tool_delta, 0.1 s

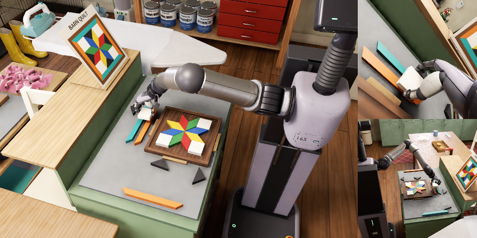R -143 920 940, 7 100 -3, -94 8 33, 50, tips 12 7 104, 20 70 105, 6 70 105, -8 34 48. Base. Camera 1846, 0 71 70, 100 0 0

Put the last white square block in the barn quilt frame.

R473444505506500499485t501517498i499491499m500492498r500500500 B500500500
